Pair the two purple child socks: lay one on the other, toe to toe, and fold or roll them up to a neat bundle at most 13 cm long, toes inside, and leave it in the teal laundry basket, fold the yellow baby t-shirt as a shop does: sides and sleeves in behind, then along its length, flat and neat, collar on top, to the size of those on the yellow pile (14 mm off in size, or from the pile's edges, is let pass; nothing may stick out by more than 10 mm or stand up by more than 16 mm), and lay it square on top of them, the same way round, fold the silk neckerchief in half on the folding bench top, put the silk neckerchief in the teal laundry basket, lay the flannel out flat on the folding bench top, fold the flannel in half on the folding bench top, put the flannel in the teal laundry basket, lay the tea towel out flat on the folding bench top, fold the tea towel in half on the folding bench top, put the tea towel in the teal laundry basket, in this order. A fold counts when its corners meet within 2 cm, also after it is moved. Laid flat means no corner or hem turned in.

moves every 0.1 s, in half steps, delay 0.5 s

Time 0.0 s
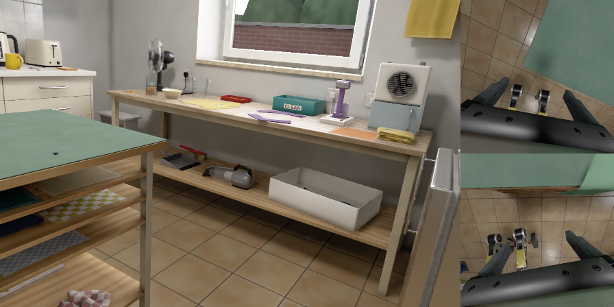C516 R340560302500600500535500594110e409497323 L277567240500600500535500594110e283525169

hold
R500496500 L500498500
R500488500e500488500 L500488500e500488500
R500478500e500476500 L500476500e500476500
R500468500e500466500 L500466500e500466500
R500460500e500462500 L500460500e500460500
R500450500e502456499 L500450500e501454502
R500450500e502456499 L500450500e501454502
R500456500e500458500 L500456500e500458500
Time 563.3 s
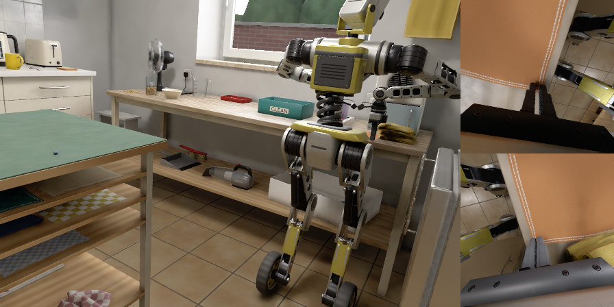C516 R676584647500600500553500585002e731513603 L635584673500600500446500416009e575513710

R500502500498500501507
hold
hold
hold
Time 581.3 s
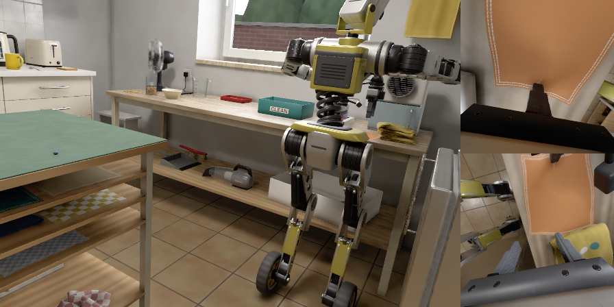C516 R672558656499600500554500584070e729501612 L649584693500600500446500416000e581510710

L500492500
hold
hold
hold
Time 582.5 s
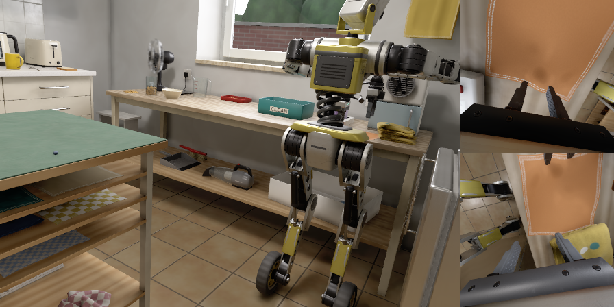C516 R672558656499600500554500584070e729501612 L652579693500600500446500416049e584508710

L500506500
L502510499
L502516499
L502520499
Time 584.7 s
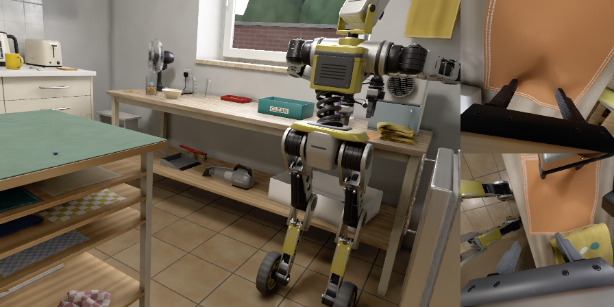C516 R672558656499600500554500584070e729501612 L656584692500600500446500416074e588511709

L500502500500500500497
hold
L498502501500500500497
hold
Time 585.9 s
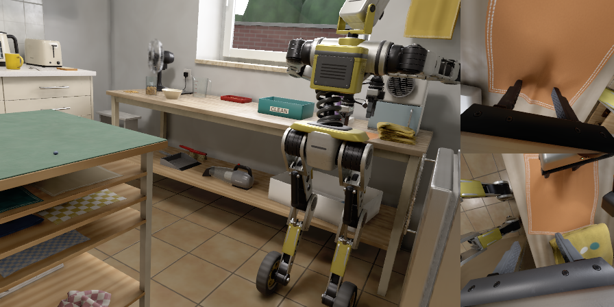C516 R672558656499600500554500584070e729501612 L656584692500600500446500416057e588511709

L500502500500500500497
hold
L500502500500500500497
hold
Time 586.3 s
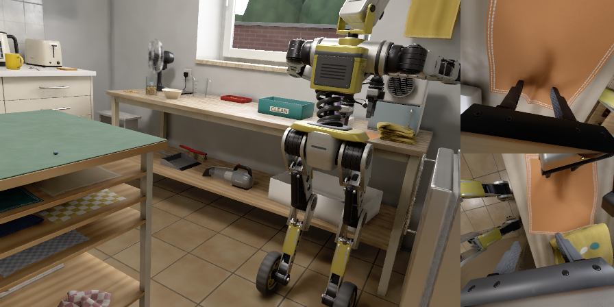C516 R672558656499600500554500584070e729501612 L656584692500600500446500416051e588511709

L500502500500500500497
hold
L500502500500500500497
hold
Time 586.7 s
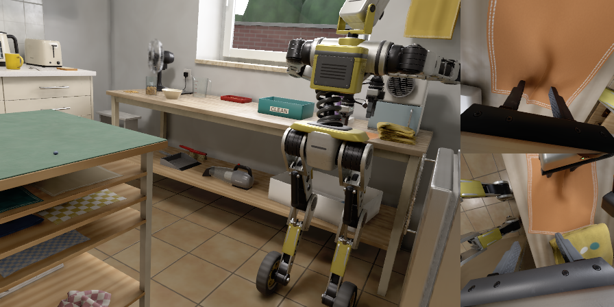C516 R672558656499600500554500584070e729501612 L656584692500600500446500416046e588511709

L500502500500500500497
hold
L500502500500500500497
hold
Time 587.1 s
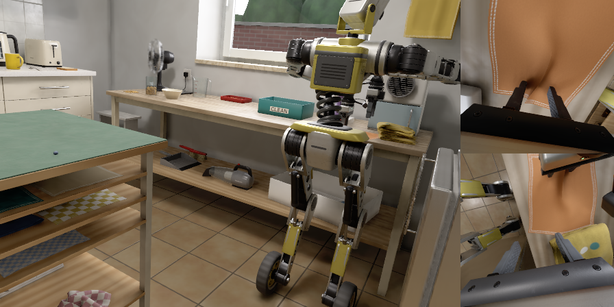C516 R672558656499600500554500584070e729501612 L656584692500600500446500416040e588511709

L500502500500500500497
hold
L500502500500500500497
hold
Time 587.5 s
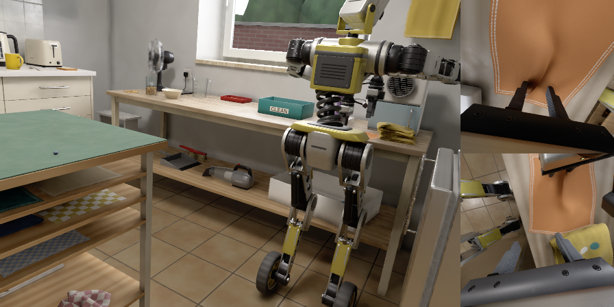C516 R672558656499600500554500584070e729501612 L656584692500600500446500416034e588511709

L500502500500500500497
hold
L500502500500500500497
hold
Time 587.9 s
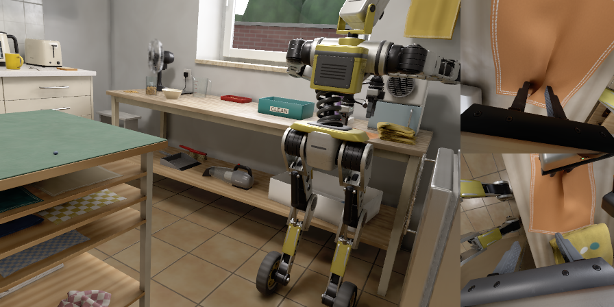C516 R672558656499600500554500584070e729501612 L656584692500600500446500416029e588511709

L500502500500500500497
hold
L500502500500500500497
hold
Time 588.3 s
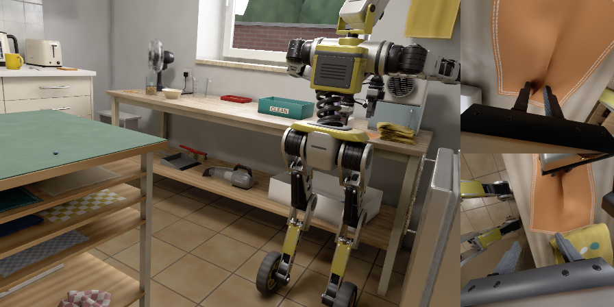C516 R672558656499600500554500584070e729501612 L656584692500600500446500416024e588511709

L500502500500500500497
hold
L500502500500500500497
hold
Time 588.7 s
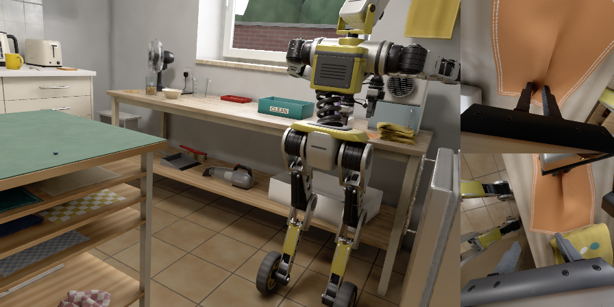C516 R672558656499600500554500584070e729501612 L656584692500600500446500416018e588511709

L498502501500500500497
hold
L500502500500500500497
L500502500500500500494
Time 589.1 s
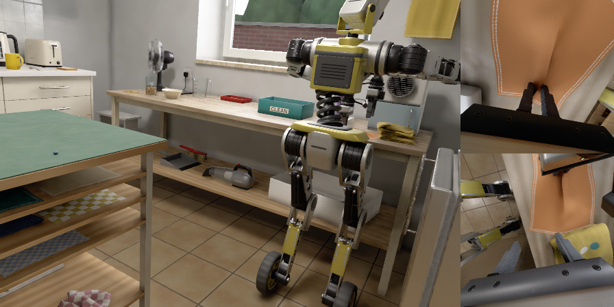C516 R672558656499600500554500584070e729501612 L656584692500600500446500416013e588511709

hold
hold
hold
hold
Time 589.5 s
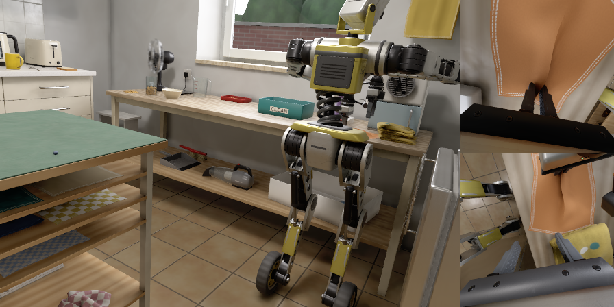C516 R672558656499600500554500584070e729501612 L656584692500600500446500416006e588511709

hold
L498496501
L496490501
L495486504
L494486505
L490490506
L484494509
L476496515
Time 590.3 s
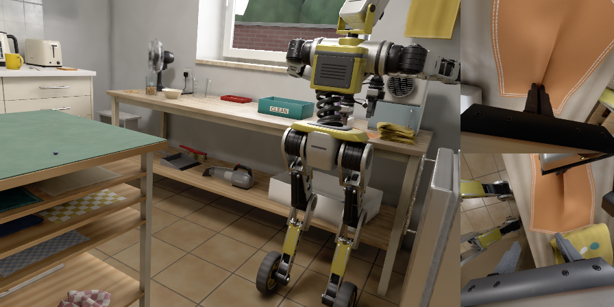C516 R672558656499600500554500584070e729501612 L656584692500600500446500416002e587511709

L469498519e471488506
L466498518
L469498516
L476500512
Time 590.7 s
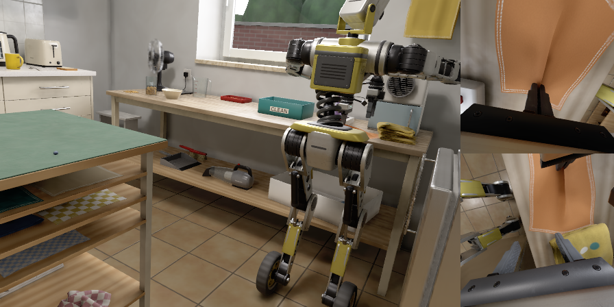C516 R672558656499600500554500584070e729501612 L654581693500600500446500416002e585509710

L485500510
L491500505
hold
hold
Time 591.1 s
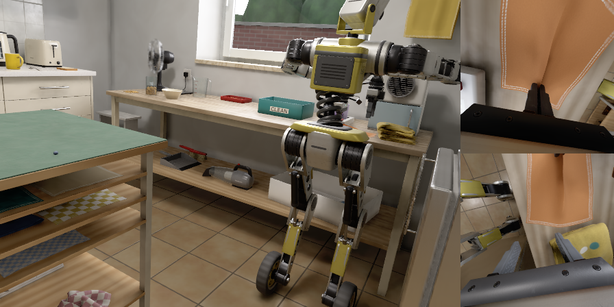C516 R672558656499600500554500584070e729501612 L647581697500600500446500416002e578507711

hold
R501510517502502499503
R504522533502504499508
R508532546500506500500
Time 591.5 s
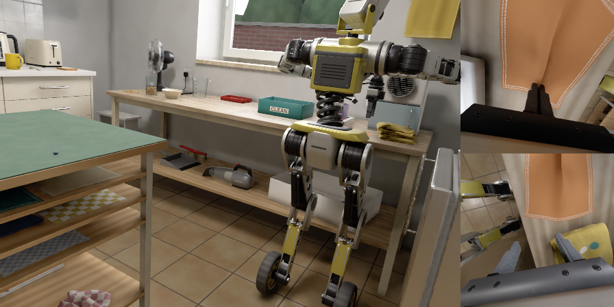C516 R672558656499600500554500584070e729501612 L644581699500600500446500416002e575507711

R508538553500508500505
R507542554500508500500
R506544550500506500500
R507542539500506500500
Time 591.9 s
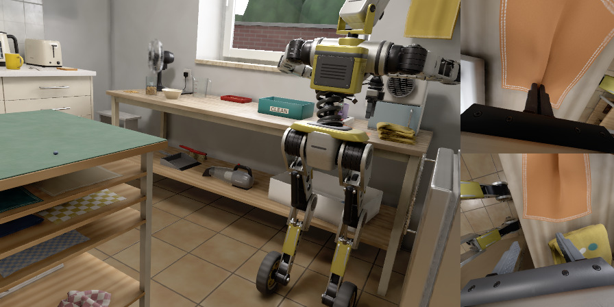C516 R672561659500600500555500584078e728502614 L644581699500600500446500416002e575507711

R505540527
R503538516502502499500
R501538507502502499503
R501538504
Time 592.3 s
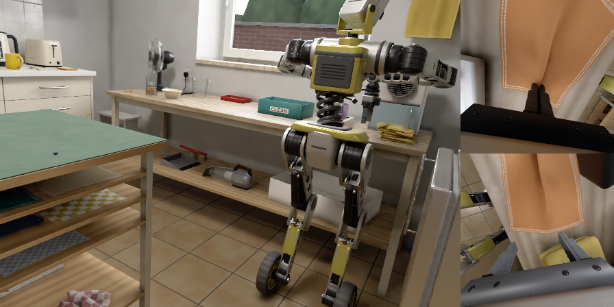C516 R674571671500600500560501580083e724506619 L644581699500600500446500416002e575507711

R500536503501502502500
R501528502
R500518500500502500500
R501508502
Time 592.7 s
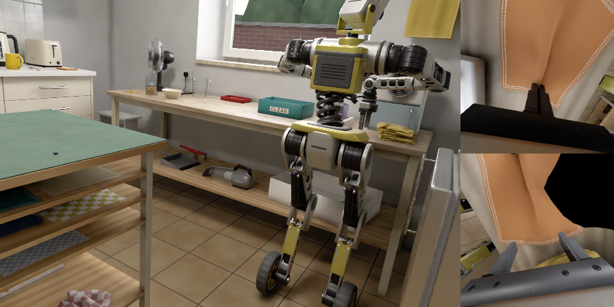C516 R675579674500600500561500579086e721511621 L644581699500600500446500416002e575507711

hold
R500502500500500500497
R500502500500500500508
hold
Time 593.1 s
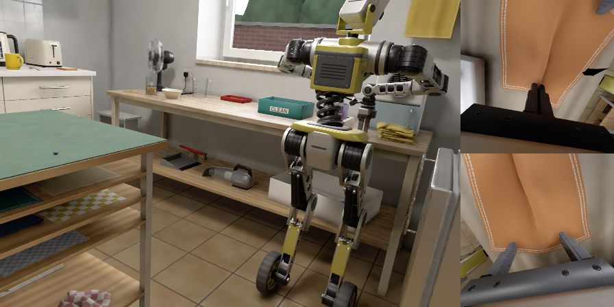C516 R675584675500600500562500578086e720514621 L644581699500600500446500416002e575507711

hold
hold
hold
R500502500500500500497
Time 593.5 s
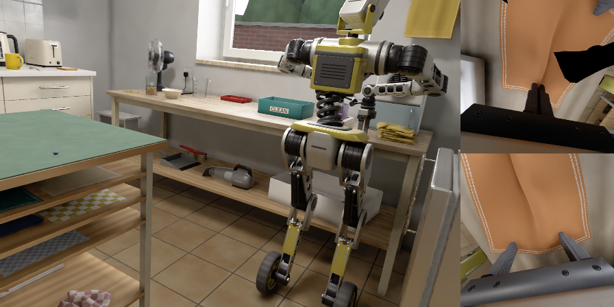C516 R675584675500600500562500578084e720514621 L644581699500600500446500416002e575507711

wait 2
R500502500500500500497
hold
R500502500500500500497
hold
R502502499500500500497
hold
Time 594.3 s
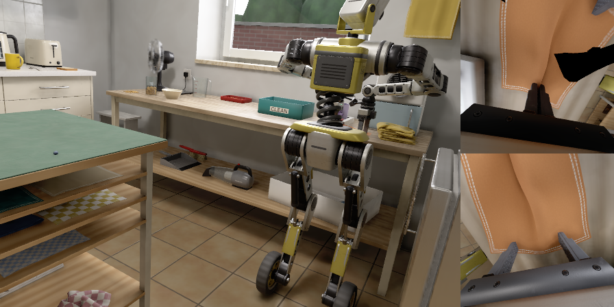C516 R675584675500600500562500578079e720514621 L644581699500600500446500416002e575507711

R500502500500500500497
hold
R499502498500500500497
hold
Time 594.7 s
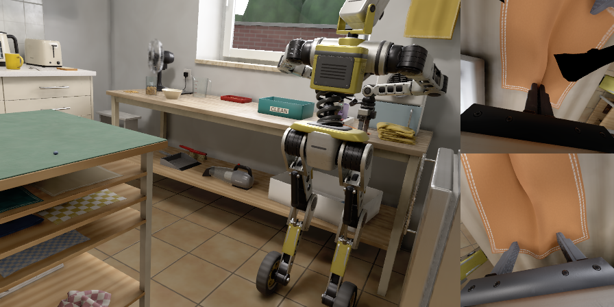C516 R675584675500600500562500578073e720514621 L644581699500600500446500416002e575507711

R502502499500500500497
hold
R502502499500500500497
hold
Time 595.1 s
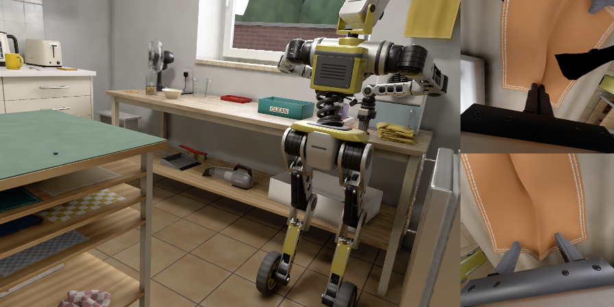C516 R675584675500600500562500578067e720514621 L644581699500600500446500416002e575507711

R500502500499500498497
hold
R500502500500500500497
hold
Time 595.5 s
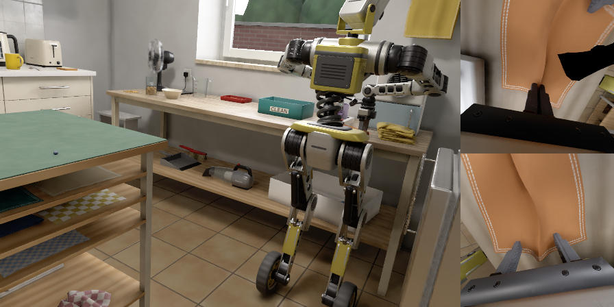C516 R675584675500600500562500578062e720514621 L644581699500600500446500416002e575507711

R502502499500500500497
hold
R502502499500500500497
hold
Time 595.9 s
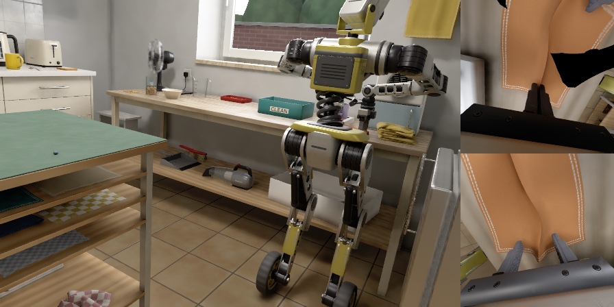C516 R675584675500600500562500578056e720514621 L644581699500600500446500416002e575507711

R500502500500500500497
hold
R500502500500500500497
hold
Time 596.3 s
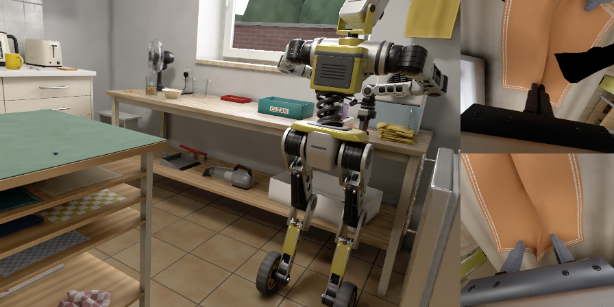C516 R675584675500600500562500578050e720514621 L644581699500600500446500416002e575507711

R500502500500500500497
hold
R500502497500500500497
hold
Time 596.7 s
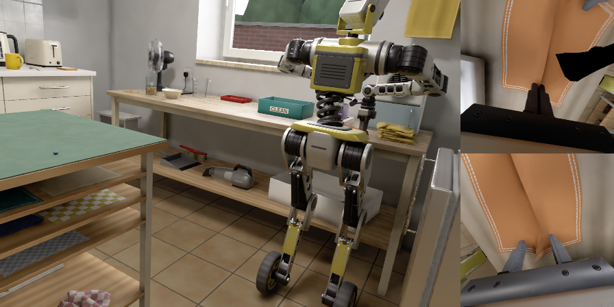C516 R675584675500600500562500578045e720514621 L644581699500600500446500416002e575507711

R500502500500500500497
hold
R500502500499500498497
hold
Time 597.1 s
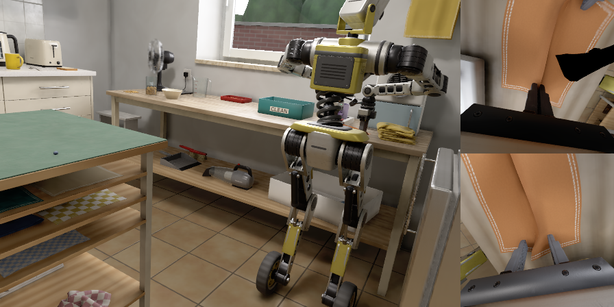C516 R675584675500600500562500578039e720514621 L644581699500600500446500416002e575507711

R502502499500500500497
hold
R500502500500500500497
hold
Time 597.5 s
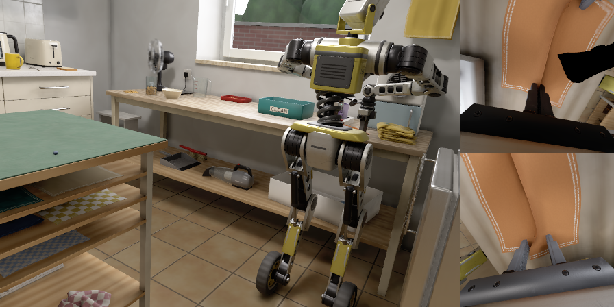C516 R675584675500600500562500578033e720514621 L644581699500600500446500416002e575507711

R500502500500502500497
hold
R500502500500500500497
hold
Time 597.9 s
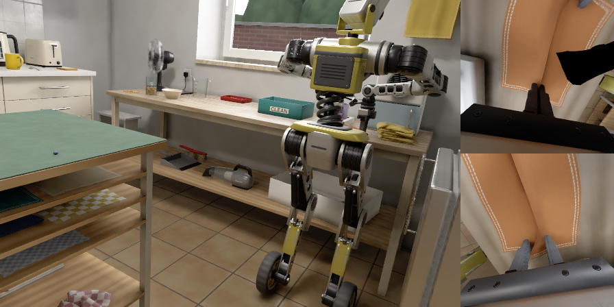C516 R675584675500600500562500579028e720514621 L644581699500600500446500416002e575507711

R502502499500500500497
hold
R501502502500500500497
hold
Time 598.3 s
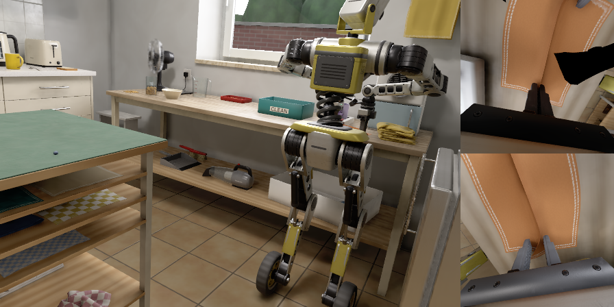C516 R674584675500600500562500578023e720514621 L644581699500600500446500416002e575507711

R500502500500500500497
hold
R502502499500500500497
hold
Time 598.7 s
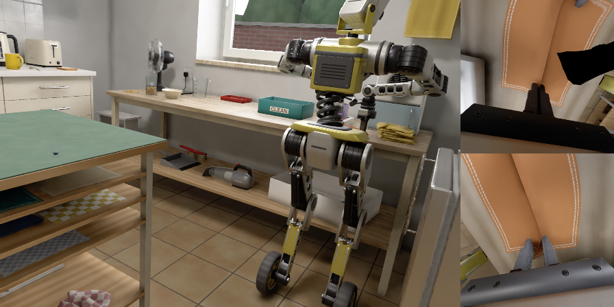C516 R674584675500600500562500578018e720514621 L644581699500600500446500416002e575507711

R500502500500500500497
hold
R499502498500500500497
hold
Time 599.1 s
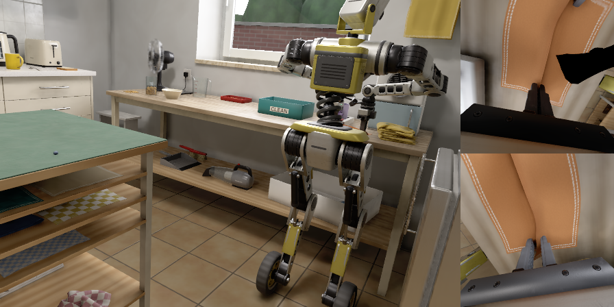C516 R675584675500600500562500578013e720514621 L644581699500600500446500416002e575507711

R502502499498500501497
hold
hold
hold
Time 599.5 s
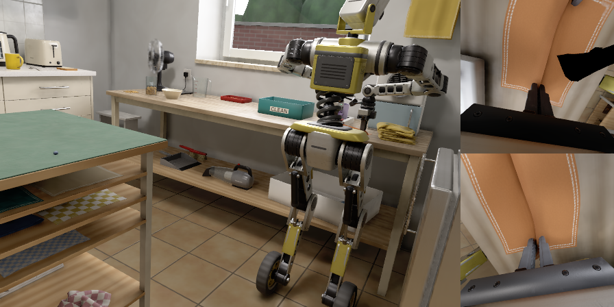C516 R675584675500600501562500578004e720514621 L644581699500600500446500416002e575507711

hold
hold
hold
R500492500 L500490500
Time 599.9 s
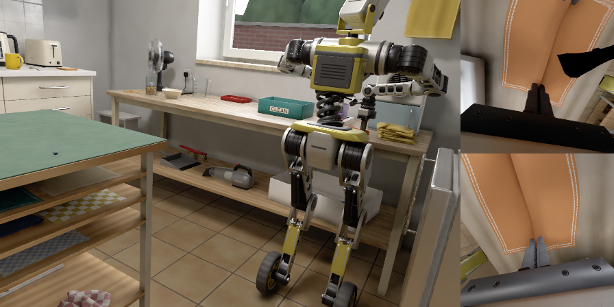C516 R675584675499600500562500578003e720514621 L644581699500600500446500416002e575507711

R500478500 L498480501
R500462500502498499500 L498468501
R500454500e507468505 L498462501
R498450501499498498500e505468506 L498456501
R500446503e504472505 L498454501
R498444501498498501500e506476500 L498454501
R498446501498498501500e506474500 L499454498
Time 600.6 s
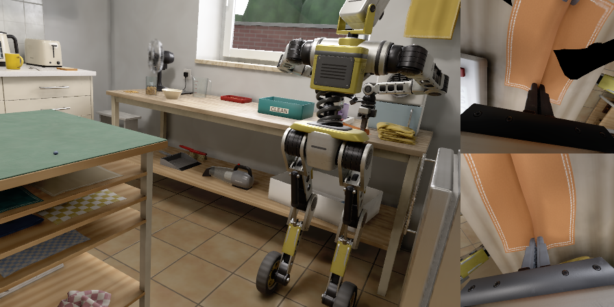C516 R675580675500600501562500579003e721512621 L644577699500600500446500416002e575506711

R498452501500498500500e504476502 L499458498
R498460501e501476504 L498464501
R500470500500498500500e501484502 L498474501
R500480500 L500484500
